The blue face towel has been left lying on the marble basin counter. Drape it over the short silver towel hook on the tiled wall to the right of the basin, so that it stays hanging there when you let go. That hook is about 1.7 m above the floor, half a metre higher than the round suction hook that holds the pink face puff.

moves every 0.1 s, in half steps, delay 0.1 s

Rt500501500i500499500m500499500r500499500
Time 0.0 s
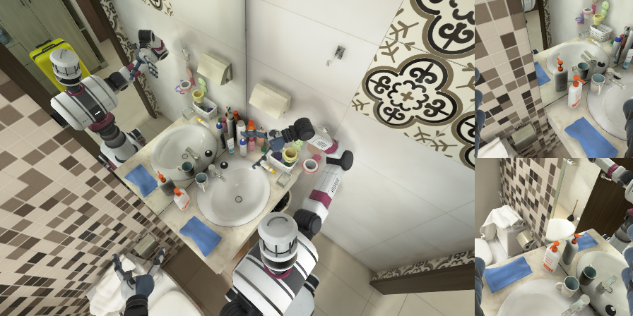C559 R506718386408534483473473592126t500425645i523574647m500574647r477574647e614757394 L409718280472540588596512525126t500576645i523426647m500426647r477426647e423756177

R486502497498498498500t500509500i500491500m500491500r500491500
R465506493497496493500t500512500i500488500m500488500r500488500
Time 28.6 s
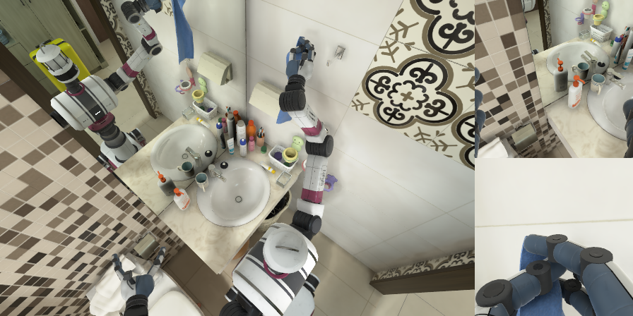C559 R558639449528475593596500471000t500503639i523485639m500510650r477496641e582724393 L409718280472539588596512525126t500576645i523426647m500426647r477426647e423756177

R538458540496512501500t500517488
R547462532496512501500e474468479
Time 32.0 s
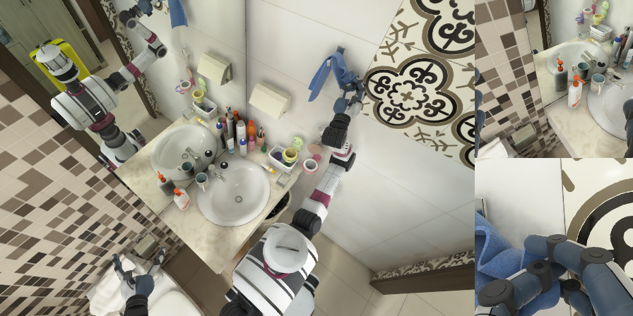C559 R607666423545469584588500453000t500503640i523485639m500511650r477495641e616753391 L409718280472540588596512525126t500576645i523426647m500426647r477426647e423756177

hold
hold
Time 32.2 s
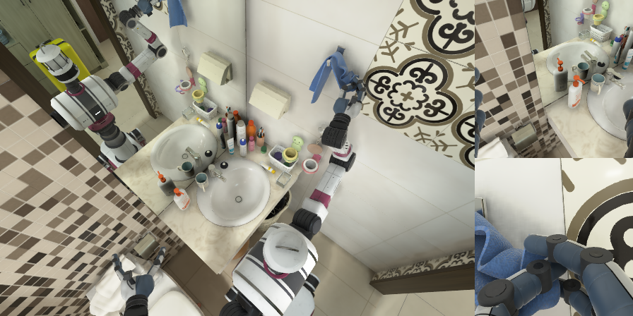C559 R607666423545469584588500453000t500503640i523485639m500511650r477495641e616753391 L409718280472540588596512525126t500576645i523426647m500426647r477426647e423756177

hold
hold
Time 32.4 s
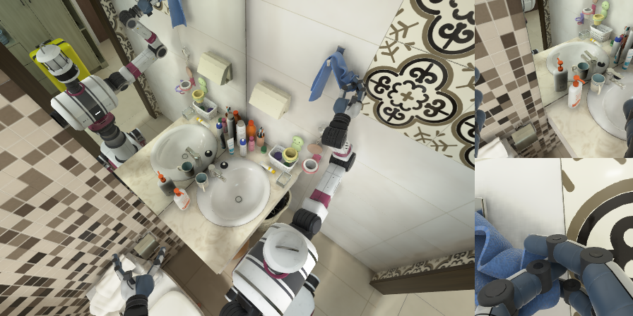C559 R607666423545469584588500453000t500503640i523485639m500511650r477495641e616753391 L409718280472540588596512525126t500576645i523426647m500426647r477426647e423756177

hold
Rt500486505i500511504m500504499r500513504
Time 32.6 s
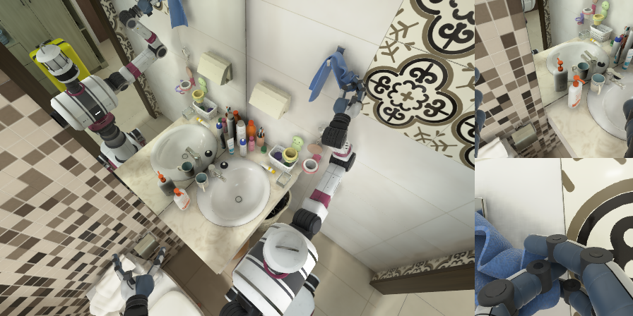C559 R607666423545469584588500453000t500503640i523485639m500511650r477495641e616753391 L409718280472540588596512525126t500576645i523426647m500426647r477426647e423756177

Rt500480504i500508501r500512503
Rt500475507i500509501m500503498r500513504
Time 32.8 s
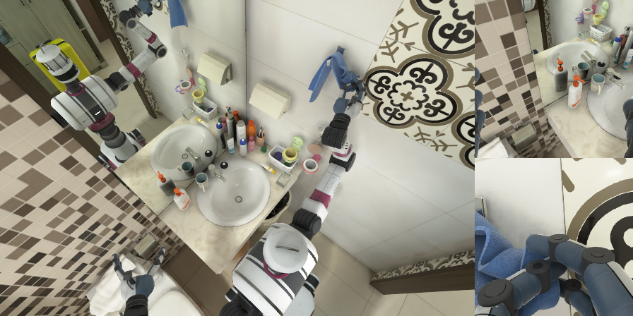C559 R607666423545469584588500453000t500501640i523489640m500512650r477499642e616753391 L409718280472540588596512525126t500576645i523426647m500426647r477426647e423756177

Rt500472507i500510502m500499497r500514503
Rt500471505i500512504r500514503
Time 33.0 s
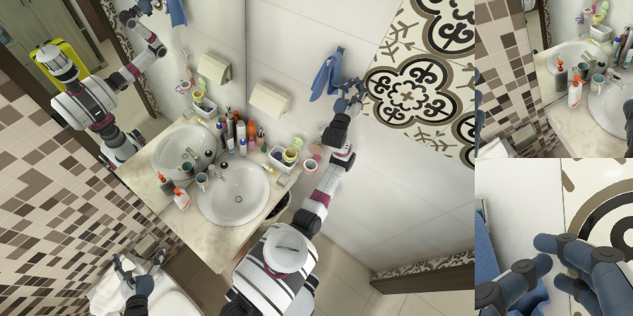C559 R607666423545469584588500453010t500486645i523493640m500513649r477507644e616753391 L409718280472540588596512525126t500576645i523426647m500426647r477426647e423756177

Rt500473501i500513504r500514502
Rt500476499i500513504r500514502
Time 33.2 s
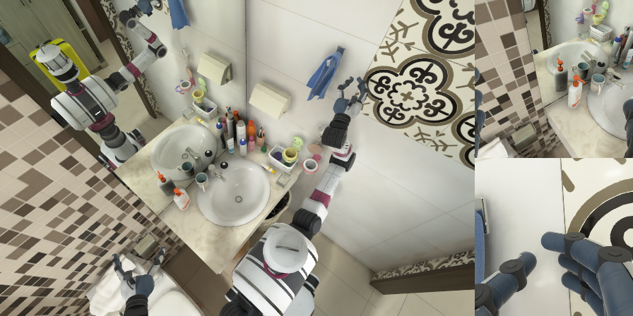C559 R607666423545469584588500453023t500470648i523501643m500511647r477516646e616753391 L409718280472540588596512525126t500576645i523426647m500426647r477426647e423756177

Rt500478497i500513503r500514501
Ri500513502r500514500
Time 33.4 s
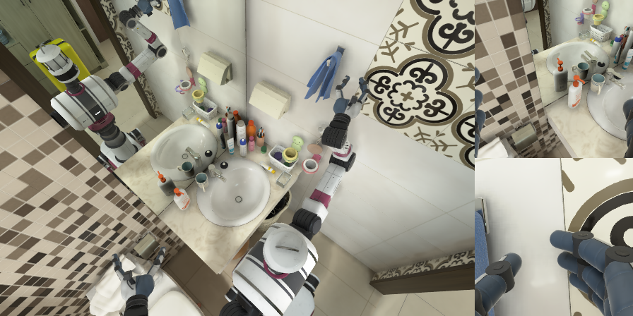C559 R607666423545469584588500453036t500457648i523508645m500511647r477523647e616753391 L409718280472540588596512525126t500576645i523426647m500426647r477426647e423756177

Ri500513502r500514500
Ri500513501r500514499
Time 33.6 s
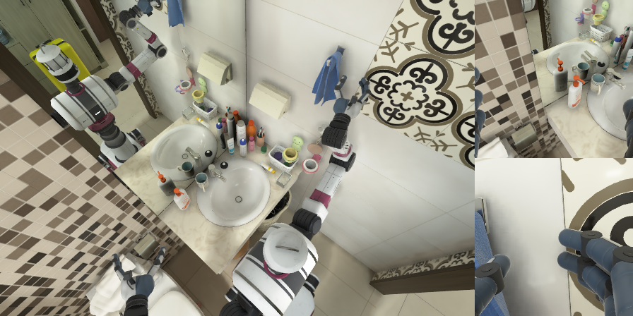C559 R607666423545469584588500453046t500448646i523515646m500511647r477531647e616753391 L409718280472540588596512525126t500576645i523426647m500426647r477426647e423756177

Ri500514501r500511499
Ri500514500
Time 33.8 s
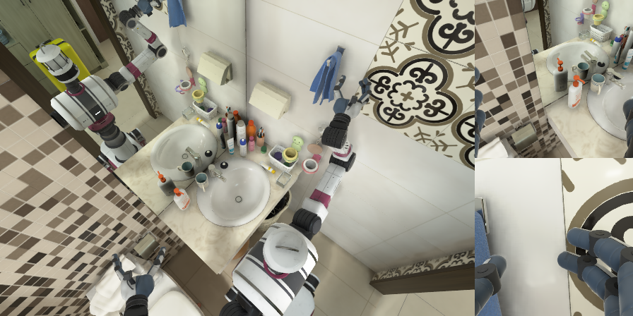C559 R607666423545469584588500453048t500445645i523523647m500511647r477539647e616753391 L409718280472540588596512525126t500576645i523426647m500426647r477426647e423756177

Ri500514500
Ri500512500
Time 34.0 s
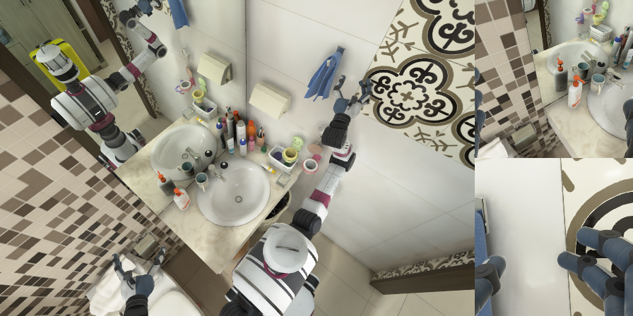C559 R607666423545469584588500453048t500445645i523531647m500511647r477544647e616753391 L409718280472540588596512525126t500576645i523426647m500426647r477426647e423756177

hold
hold
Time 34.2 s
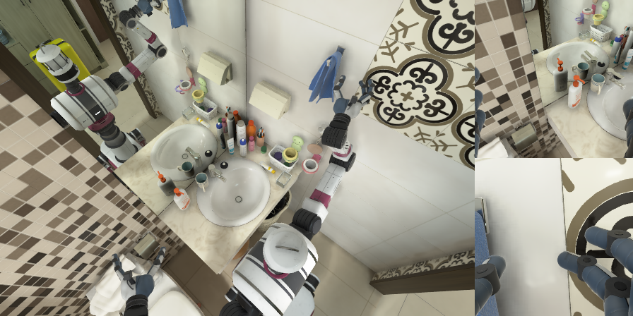C559 R607666423545469584588500453048t500445645i523538647m500511647r477544646e616753391 L409718280472540588596512525126t500576645i523426647m500426647r477426647e423756177

hold
hold
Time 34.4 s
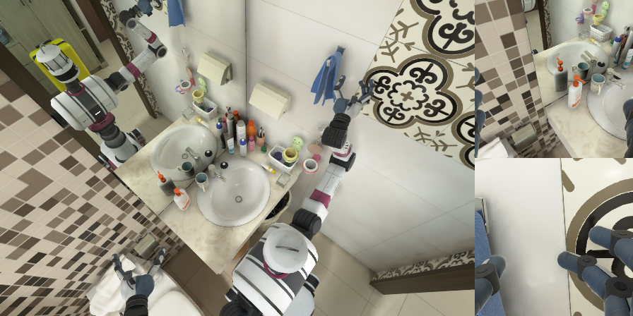C559 R607666423545469584588500453048t500445645i523540647m500511647r477544646e616753391 L409718280472540588596512525126t500576645i523426647m500426647r477426647e423756177

hold
hold
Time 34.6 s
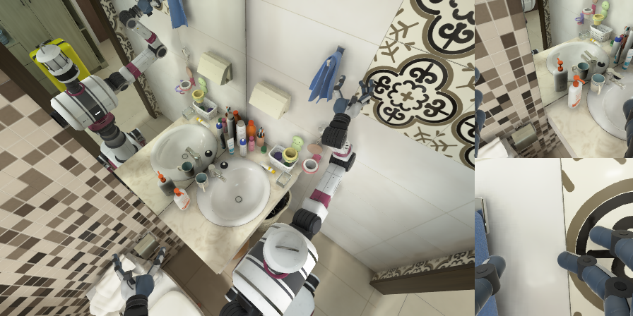C559 R607666423545469584588500453048t500445645i523541647m500511647r477544646e616753391 L409718280472540588596512525126t500576645i523426647m500426647r477426647e423756177

hold
hold
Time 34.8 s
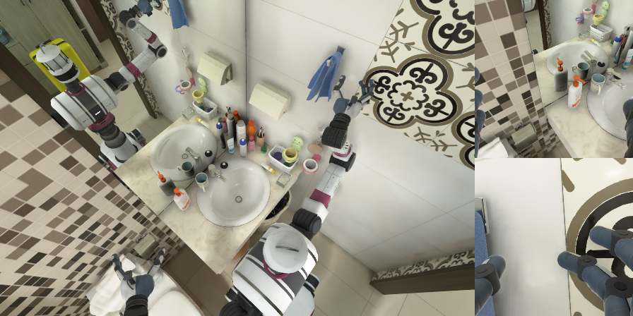C559 R607666423545469584588500453048t500445645i523541647m500511647r477544646e616753391 L409718280472540588596512525126t500576645i523426647m500426647r477426647e423756177

hold
hold
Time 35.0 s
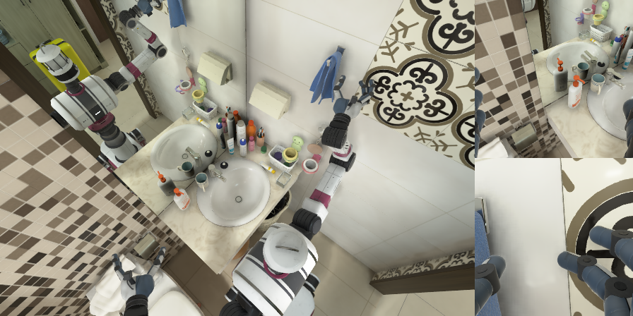C559 R607666423545469584588500453048t500445645i523541647m500511647r477544646e616753391 L409718280472540588596512525126t500576645i523426647m500426647r477426647e423756177

hold
hold
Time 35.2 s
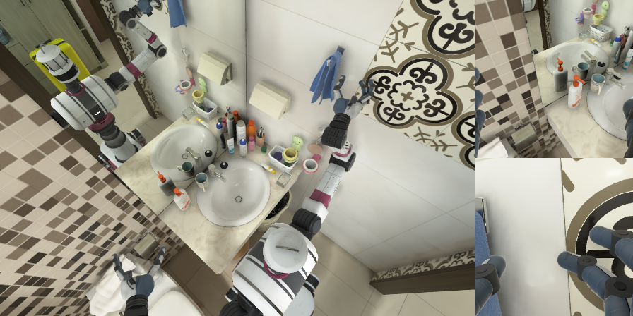C559 R607666423545469584588500453048t500445645i523541647m500511647r477544646e616753391 L409718280472540588596512525126t500576645i523426647m500426647r477426647e423756177

hold
hold
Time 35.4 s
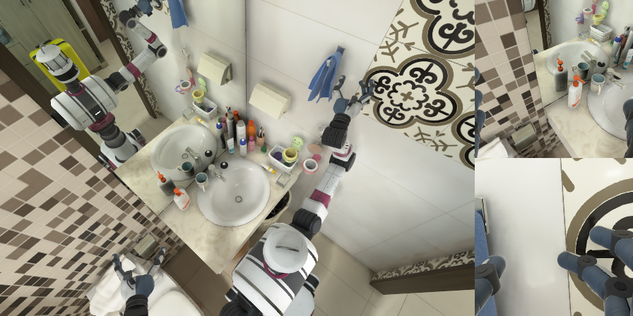C559 R607666423545469584588500453048t500445645i523541647m500511647r477544646e616753391 L409718280472540588596512525126t500576645i523426647m500426647r477426647e423756177

hold
hold
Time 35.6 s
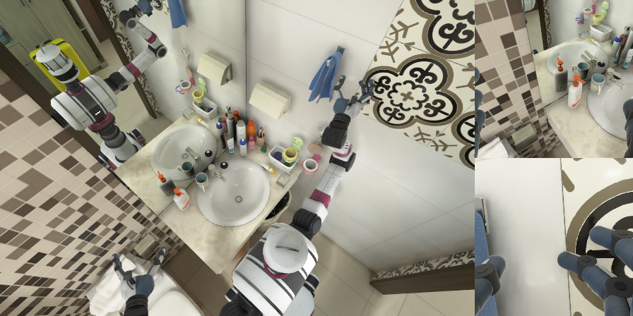C559 R607666423545469584588500453048t500445645i523541647m500511647r477544646e616753391 L409718280472540588596512525126t500576645i523426647m500426647r477426647e423756177

hold
hold
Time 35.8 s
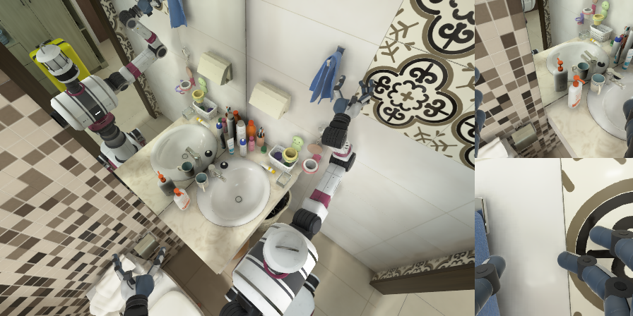C559 R607666423545469584588500453048t500445645i523541647m500511647r477544646e616753391 L409718280472540588596512525126t500576645i523426647m500426647r477426647e423756177

hold
hold
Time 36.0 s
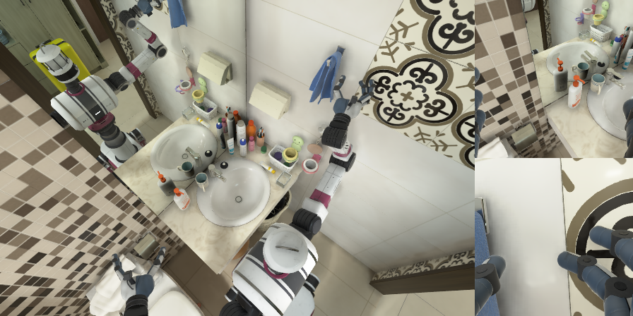C559 R607666423545469584588500453048t500445645i523541647m500511647r477544646e616753391 L409718280472540588596512525126t500576645i523426647m500426647r477426647e423756177

R499500496t500502500m500504501r500497500
R496500480502494500500t500504499i500509499m500537500r500505500
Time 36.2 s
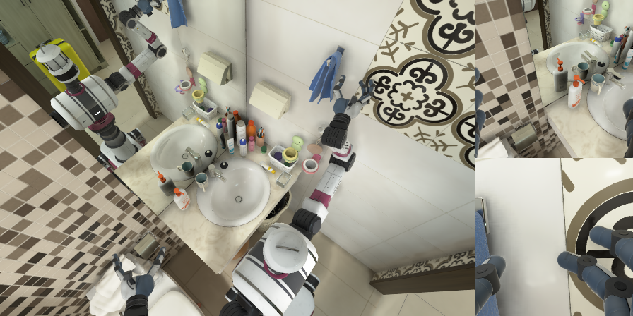C559 R607666423545469584588500453048t500445645i523541647m500511647r477544646e616753391 L409718280472540588596512525126t500576645i523426647m500426647r477426647e423756177

R491498463506488497500t500495499i500517499m500540501r500514500
R485496444507480497500t500489500i500522500m500539501r500519500
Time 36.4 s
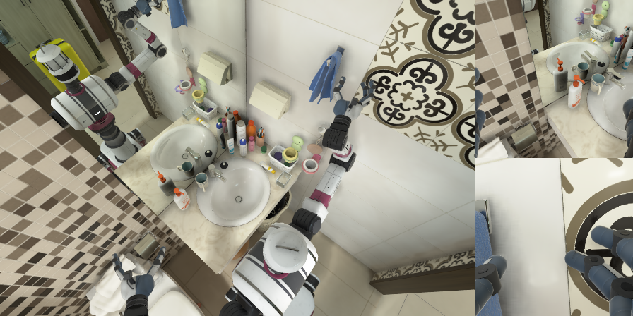C559 R607666420542468585589500455062t500447645i523544647m500527648r477545647e616753391 L409718280472540588596512525126t500576645i523426647m500426647r477426647e423756177

R481494432510474498500t500488500i500516500m500528498r500516500
R476492425510472498500
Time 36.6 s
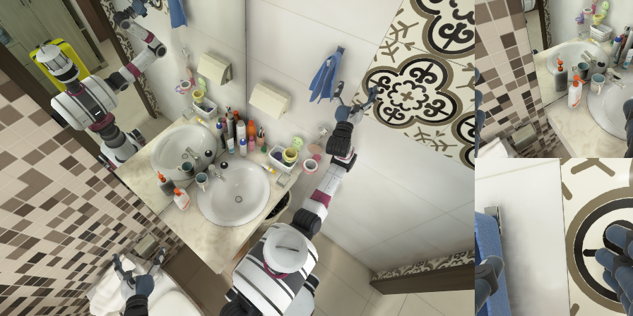C559 R605665414535465587593500463093t500440645i523559647m500551649r477558647e617753391 L409718280472540588596512525126t500576645i523426647m500426647r477426647e423756177

R473492424510470498500
R470490426510468498500r500501500
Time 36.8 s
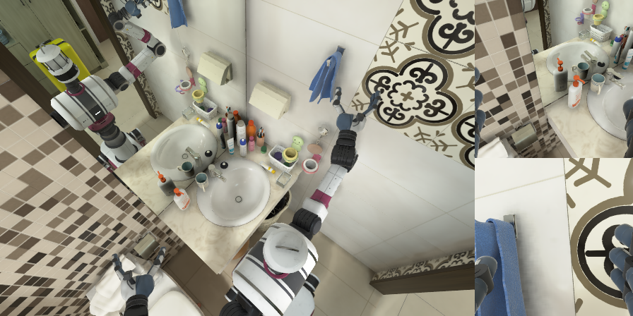C559 R601664406525461589596501473107t500436645i523563647m500561647r477563647e617752390 L409718280472540588596512525126t500576645i523426647m500426647r477426647e423756177

R470490428508470498500e491472498
R473492436508474498500e489472498
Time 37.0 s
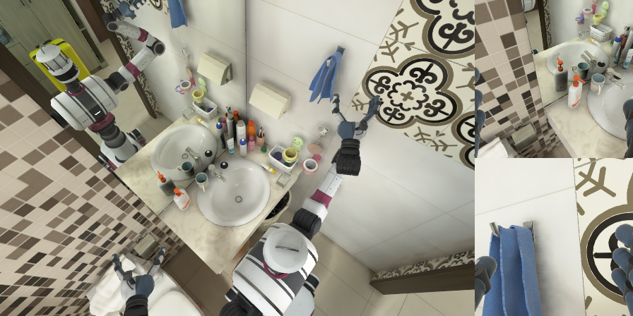C559 R597663396512457589599501487110t500436645i523563647m500563647r477564647e616748389 L409718280472540588596512525126t500576645i523426647m500426647r477426647e423756177

R478494447506478497500e493478497
R485494462506482499500e495484497
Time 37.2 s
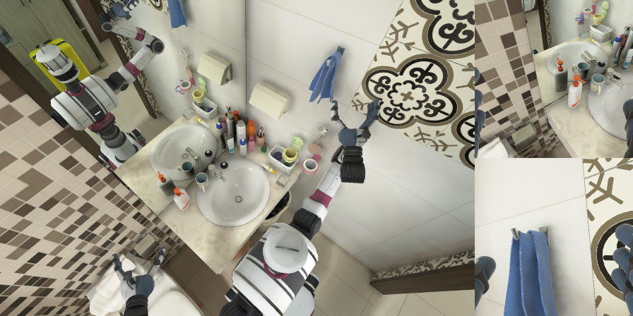C559 R594662390504455589600500495110t500435645i523563647m500563647r477564647e615745389 L409718280472540588596512525126t500576645i523426647m500426647r477426647e423756177

R490496471504488499500
R493498485502494500500
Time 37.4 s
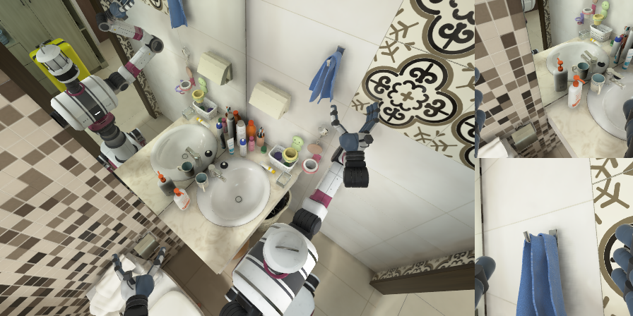C559 R593662387501453588600500499111t500435645i523563647m500563647r477564647e615744389 L409718280472539588596512525126t500576645i523426647m500426647r477426647e423756177

hold
hold
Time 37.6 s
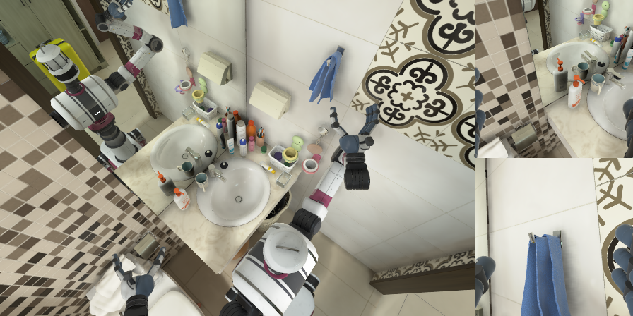C559 R593662386499453588600500501111t500435645i523563647m500563647r477564647e615743389 L409718280472540588596512525126t500576645i523426647m500426647r477426647e423756177

hold
hold
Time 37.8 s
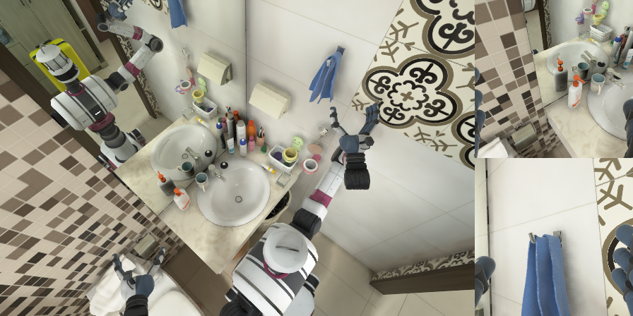C559 R593662386499453588600500501111t500435645i523563647m500563647r477564647e615743389 L409718280472540588596512525126t500576645i523426647m500426647r477426647e423756177

hold
hold
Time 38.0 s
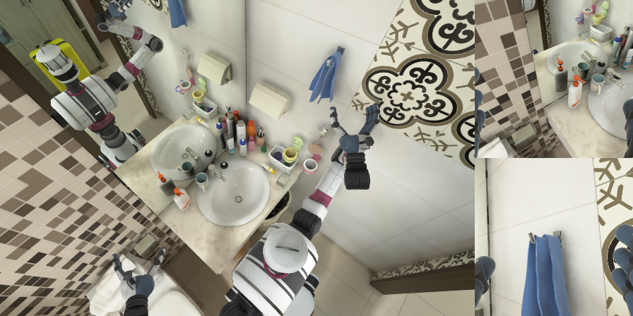C559 R593661386499453588600500501111t500435645i523563647m500563647r477564647e615743389 L409718280472540588596512525126t500576645i523426647m500426647r477426647e423756177

hold
hold
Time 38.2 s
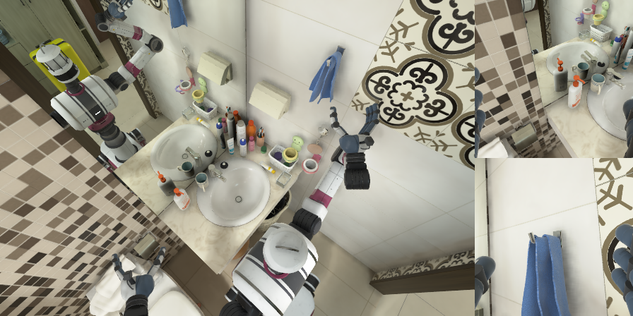C559 R593662386499453588600500501111t500435645i523563647m500563647r477564647e615743389 L409718280472540588596512525126t500576645i523426647m500426647r477426647e423756177

hold
hold
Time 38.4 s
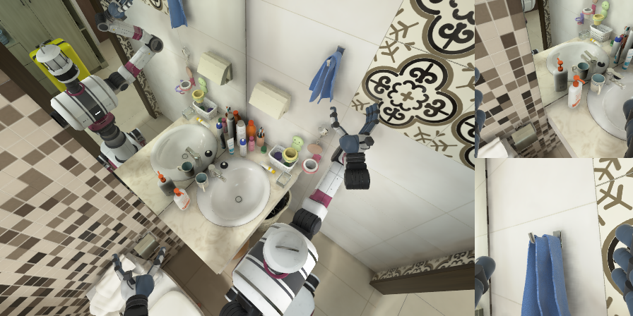C559 R593662386499453588600500501111t500435645i523563647m500563647r477564647e615743389 L409718280472540588596512525126t500576645i523426647m500426647r477426647e423756177

hold
hold
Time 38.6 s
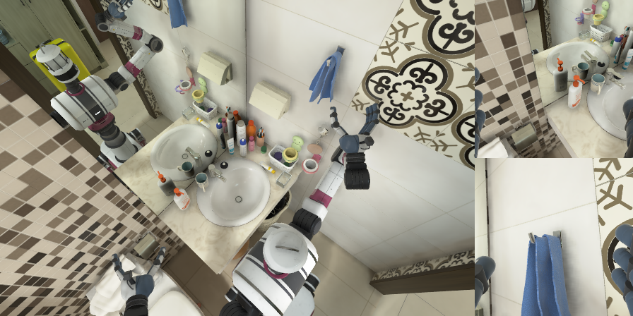C559 R593662386499453588600500501111t500435645i523563647m500563647r477564647e615743389 L409718280472540588596512525126t500576645i523426647m500426647r477426647e423756177

hold
hold
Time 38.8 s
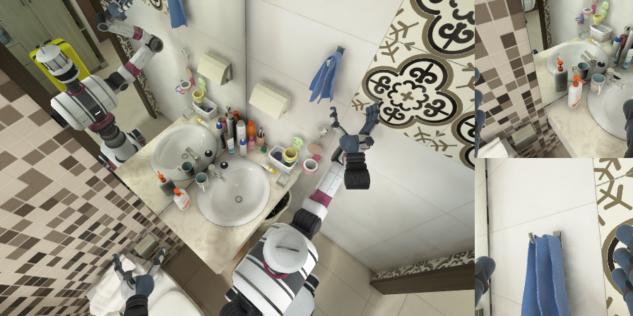C559 R593662386499453588600500501111t500435645i523563647m500563647r477564647e615743389 L409718280472540588596512525126t500576645i523426647m500426647r477426647e423756177

hold
hold
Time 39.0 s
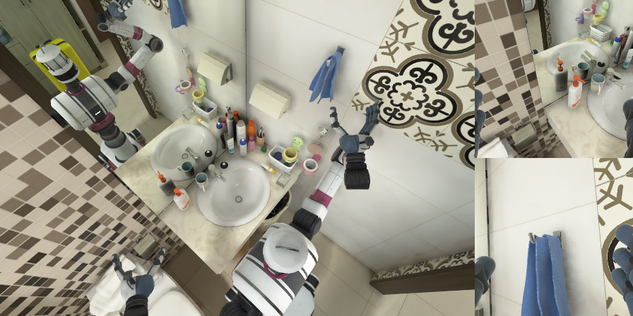C559 R593662386499453588600500501111t500435645i523563647m500563647r477564647e615743389 L409718280472540588596512525126t500576645i523426647m500426647r477426647e423756177

done
